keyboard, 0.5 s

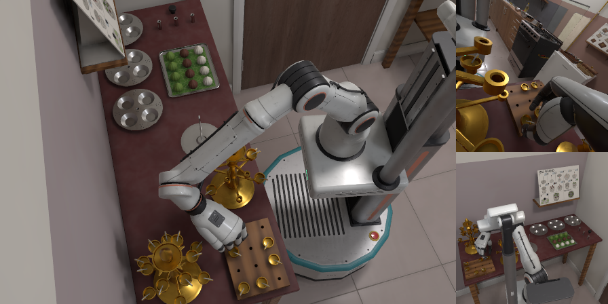R 3 1293 416, 8 100 6, 82 -3 -58, 22, tips 21 36 177, 22 97 178, 9 62 105, -14 57 94, -30 56 84. Base. Camera 1358, 0 88 47, 100 0 0

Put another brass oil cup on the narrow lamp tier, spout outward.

> f14 x1
